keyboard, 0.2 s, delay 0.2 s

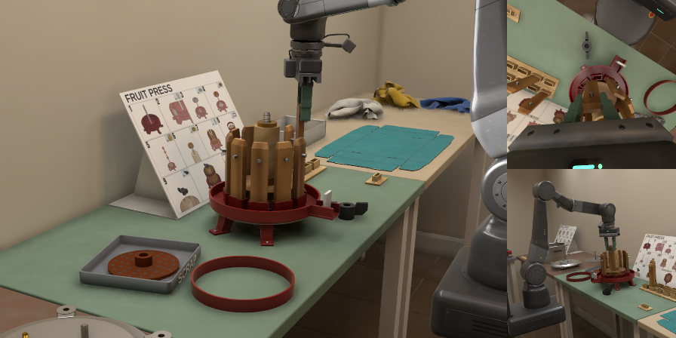R 113 302 1457, 0 100 1, 9 1 -100, 33. Base. Camera 542, 1 28 96, 100 -2 0

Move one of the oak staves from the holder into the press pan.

> f8 x33
